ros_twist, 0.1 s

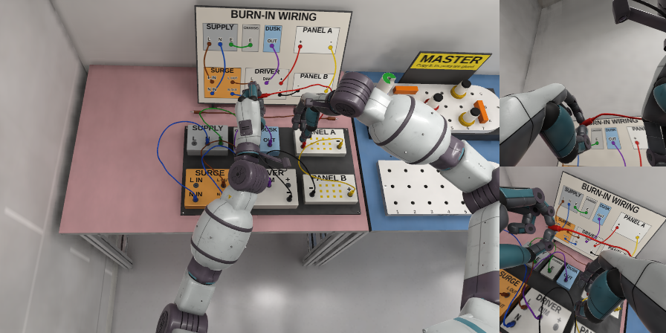R 695 -174 234, -27 25 -93, 94 -15 -31, 28, tips 21 34 153, 33 82 154, 9 82 154. L 800 -62 304, 79 -45 -41, -54 -22 -81, 0, tips 26 -45 134, 29 -70 135, 9 -56 78. Base. Camera 216 198 1201, 38 -18 -91, -28 -96 7

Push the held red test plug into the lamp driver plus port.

right_twist: {linear: {x: 0.047, y: 0.069, z: 0.180}, angular: {x: 0.43, y: 0.37, z: -0.91}}
right_gripper: {position: 0.028}
right_thumb: {thumb_x: 0.000, thumb_y: 0.000, thumb_z: 0.000}
right_index: {index_x: 0.000, index_y: 0.000, index_z: 0.000}
right_middle: {middle_x: 0.000, middle_y: 0.000, middle_z: 0.000}
left_twist: {linear: {x: 0.000, y: 0.000, z: 0.000}, angular: {x: 0.00, y: 0.00, z: 0.00}}
left_gripper: {position: 0.000}
left_thumb: {thumb_x: 0.000, thumb_y: 0.000, thumb_z: 0.000}
left_index: {index_x: 0.000, index_y: 0.000, index_z: 0.000}
left_middle: {middle_x: 0.000, middle_y: 0.000, middle_z: 0.000}
cmd_vel: {linear: {x: 0.000, y: 0.000}, angular: {z: 0.00}}
